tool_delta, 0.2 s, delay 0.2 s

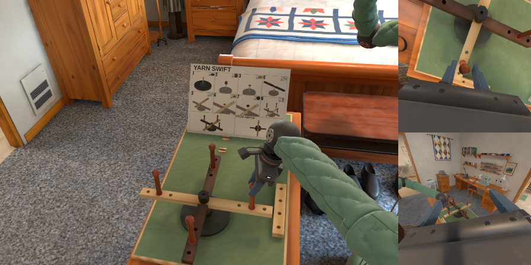R 393 297 1142, -78 7 -62, -61 -28 74, 110. L 115 775 697, -34 94 3, 10 0 100, 36. Camera 964, -4 62 78, 100 6 0

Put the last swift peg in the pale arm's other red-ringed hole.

R500500500500500500500 L498499456
